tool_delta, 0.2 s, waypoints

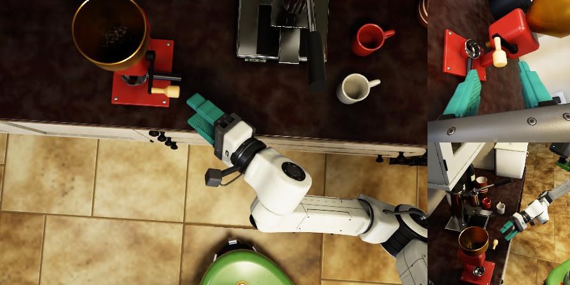R -37 813 126, -71 31 63, 3 -89 46, 54. Camera 1891, 0 100 8, 100 0 0

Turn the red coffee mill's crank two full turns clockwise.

R500501507500500500497
